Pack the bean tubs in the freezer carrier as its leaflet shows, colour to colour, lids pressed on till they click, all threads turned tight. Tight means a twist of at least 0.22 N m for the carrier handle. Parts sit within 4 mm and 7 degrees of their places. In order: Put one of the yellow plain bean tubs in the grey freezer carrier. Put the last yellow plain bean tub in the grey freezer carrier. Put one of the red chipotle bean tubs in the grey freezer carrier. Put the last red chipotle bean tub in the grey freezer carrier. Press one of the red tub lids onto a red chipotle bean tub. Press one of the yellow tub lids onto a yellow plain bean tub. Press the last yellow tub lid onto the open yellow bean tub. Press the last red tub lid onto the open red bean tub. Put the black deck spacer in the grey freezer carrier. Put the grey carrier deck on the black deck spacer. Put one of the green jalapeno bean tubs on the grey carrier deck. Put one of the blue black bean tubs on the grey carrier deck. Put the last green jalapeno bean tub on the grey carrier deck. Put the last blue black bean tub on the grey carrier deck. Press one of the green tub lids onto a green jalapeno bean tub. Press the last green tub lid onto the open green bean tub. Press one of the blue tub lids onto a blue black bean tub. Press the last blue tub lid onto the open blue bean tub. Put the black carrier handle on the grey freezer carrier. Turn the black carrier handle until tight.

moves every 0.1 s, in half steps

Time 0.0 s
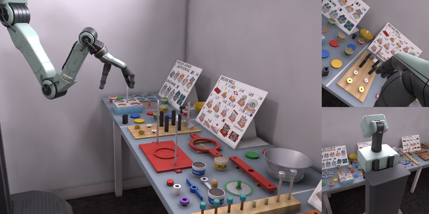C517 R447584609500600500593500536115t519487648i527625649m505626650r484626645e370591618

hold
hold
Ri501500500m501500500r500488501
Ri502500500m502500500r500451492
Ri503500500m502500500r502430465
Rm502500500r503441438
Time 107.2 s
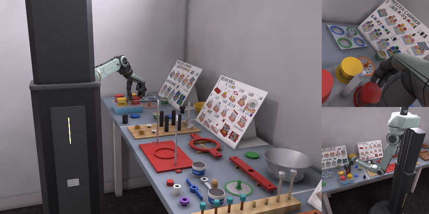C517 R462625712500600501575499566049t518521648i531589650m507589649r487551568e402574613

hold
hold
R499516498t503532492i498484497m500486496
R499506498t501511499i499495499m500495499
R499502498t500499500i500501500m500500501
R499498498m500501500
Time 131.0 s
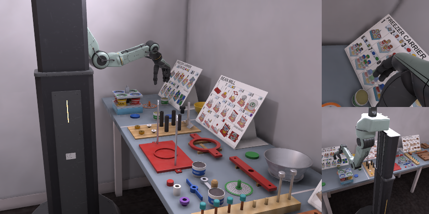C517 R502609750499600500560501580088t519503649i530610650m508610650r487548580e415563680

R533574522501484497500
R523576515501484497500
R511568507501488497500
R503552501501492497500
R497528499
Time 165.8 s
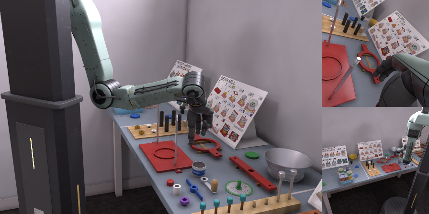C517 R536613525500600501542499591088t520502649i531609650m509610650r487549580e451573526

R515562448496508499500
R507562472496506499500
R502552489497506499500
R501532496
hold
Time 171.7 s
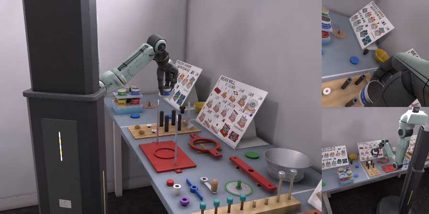C517 R505590625500600500549500587044t519523649i531585650m508586650r487551568e429577560

B532502562
B531502561
B529502558
B527501552
B524501546
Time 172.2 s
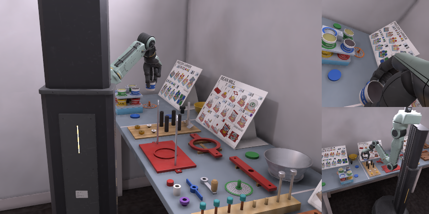C517 R485590657500600499528501596044t519523649i531585650m508586650r487551568e426577577

B520501540
B516501532
B511501523
R501498497 B506500513
R503498497 B504500505
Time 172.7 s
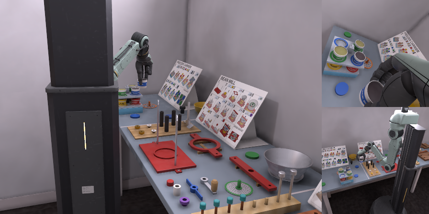C517 R475590669500600499519501598044t519523649i531585650m508586650r487551568e422577585

B510500506
B522501513
Rt501513498i499494499m500492497 B534501520
B543501523
B550501526
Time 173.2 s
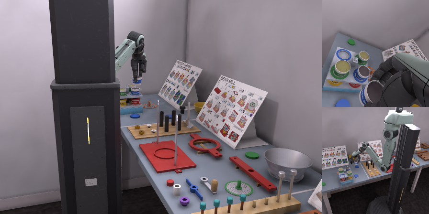C517 R465590688500600500513500599044t519522649i531585650m508586650r487551568e419577599

R498500501 B553502529
B552502530
B547501526
B540501521
B530501518
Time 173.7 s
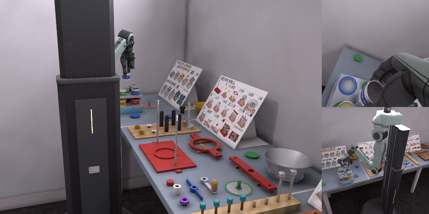C517 R446590717500600499502501600044t520522649i531585650m508586650r487551568e409577624

B518501510
hold
R504496492
R504496494503500501500
hold
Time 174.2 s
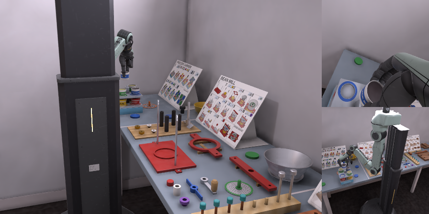C517 R445590719500600500502500600044t520522649i531585650m508586650r487551568e407577629

hold
R497502503
hold
hold
hold
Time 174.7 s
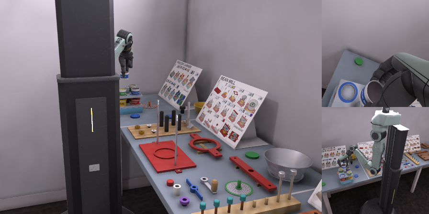C517 R444590720500600500501500600044t520522649i531585650m508586650r487551568e407577628

hold
R489512506 B500500500
R481526511500502500500
R474538516500504500500
R468544518500506500500
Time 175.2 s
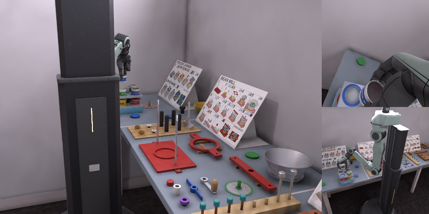C517 R440597722500600500503500600044t520522649i531585650m508586650r487551568e405577626

R466548519
R470548517502504499500
R483542511502504499500
R491534503
R496518501
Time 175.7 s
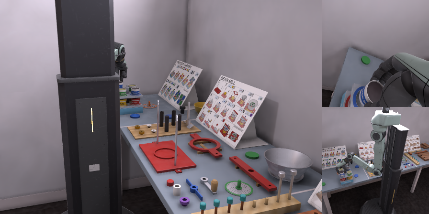C517 R434608725500600500506500600044t520522649i531585650m508586650r487551568e403577621

R500506500
hold
hold
R501512502499500498500
R501524502497500499500
R500526500
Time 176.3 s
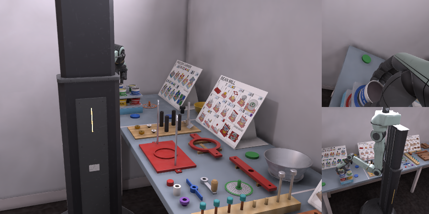C517 R434611726500600499506501600044t520522649i531585650m508586650r487551568e403577620

R500518500
R500510500
hold
R500500500
hold
Rt501510499i499496500m500494499
Rt500503500i500499500m500498500
R500498500t500499500i500500499m500501500
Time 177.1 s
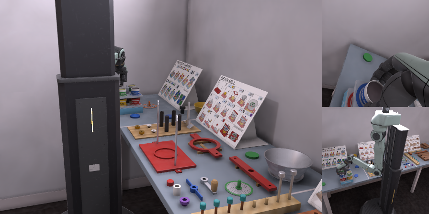C517 R435614726500600499506501600045t520522649i531586650m508586650r487551568e403577620

Ri500501500
Ri500501500
Rt500499500i500501500m500501500
R500498500t500497500i500503500m500503500
R499486498t500494500i500508500m500508500r500499503
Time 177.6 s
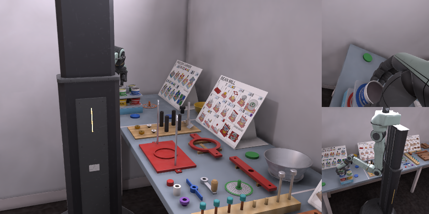C517 R435613726500600499506501600051t520519649i531589650m508589650r487551568e403577620

R500472500t500492500i500511500m500511500r500499506
R500458506t500491500i500512500m500511500r500499506
R499450520t500493500i500509500m500509500r500499507
R494460547t500496500r500499506
R489474574t500499500r500499504
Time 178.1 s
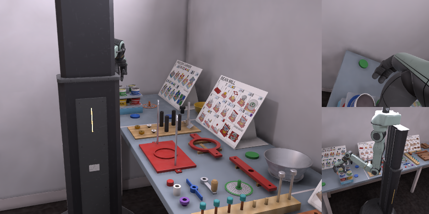C517 R434603733501600499506501600076t519508649i531603650m508603650r487549578e406577627

R488484591r500499502
R488492596
R486502597
R485510595
R487522592
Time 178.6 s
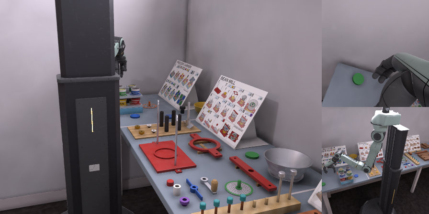C517 R430603759500600498506502600076t519509649i531603650m508604650r487548579e412574649

R488532590504502501500
R489544587
R489552581
R489564570
R491574558
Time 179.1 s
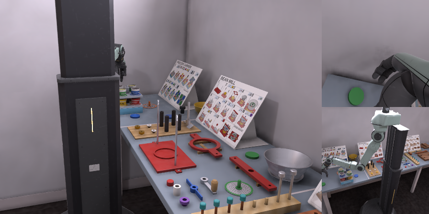C517 R427617781500600498507502600076t519509649i531603650m508604650r487548579e413568666

R495578540
R498574524
R500564511
R501550504
R500528500
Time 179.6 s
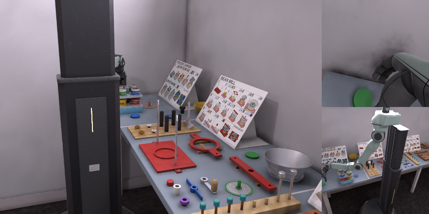C517 R426634787500600499507501600076t519509649i531603650m508604650r487548579e414565673

hold
R501502497
hold
hold
hold
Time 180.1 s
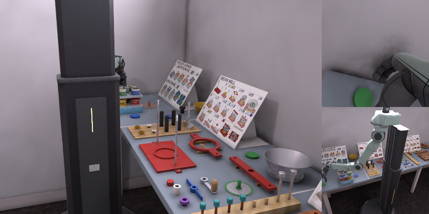C517 R426634786500600500507500600076t519509649i531603650m508604650r487548579e414565672

R500518500t500503500i500497500m500496500
R500534500t500501500i500499500m500499500
R500540500t500506500i500497500m500497500r500500499
R500536500t500502500m500498500r500500501
R500532500r500500501
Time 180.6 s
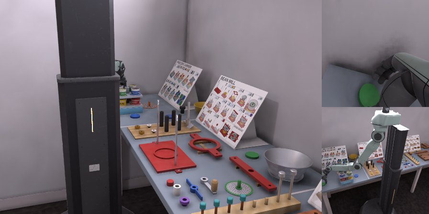C517 R426643787500600500507500600068t520513649i531600650m508600650r487548579e414564674

R500522500t500506500i500496500m500495500r500500498
R500510500t500501500i500499500m500499500r499500500
Rr500500501
R500500500t500497500r500500501
hold
Rt500501500i500498500m500498500
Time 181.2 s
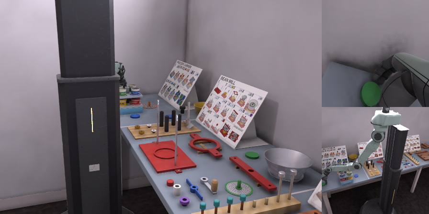C517 R426645787500600500507500600066t519513649i531599650m508599650r487548580e414564675

Rt500505500i500495500m500494500
R500502500t500509500i500491500m500491500
Rt500511500i500490500m500490500
Rt500511500i500489500m500489500
Rt500500499i500499500m500499500
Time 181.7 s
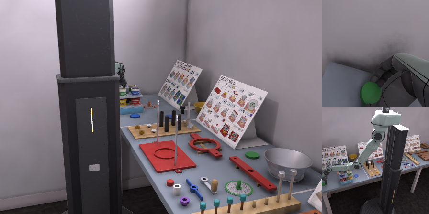C517 R426645787500600500507500600051t519519649i531589651m508589651r487548580e414564675

Rt500504499i499499499m500499499r500500498
Rr500500496
R499498498t501508499i499497499m500497499
R500484500r500500496
R500466500500498500500
